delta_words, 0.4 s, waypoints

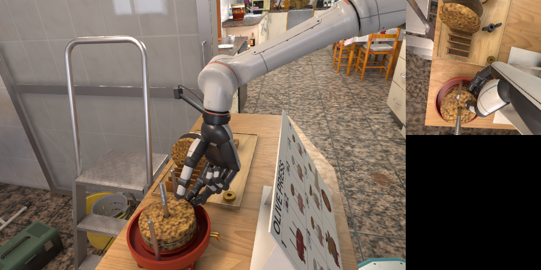R -69 438 512, -53 62 -57, 42 78 46, 29, tips 21 41 177, 34 92 178, 9 92 178, -14 57 94, -30 55 85. Base. Camera 555, -3 47 88, 100 7 0

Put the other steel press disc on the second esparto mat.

R right 20 up 30 away 50 tipaway 11 ccw 2 tipright 1 close 12t500506500i500495500m500495500r500499499l500500500 B500500500
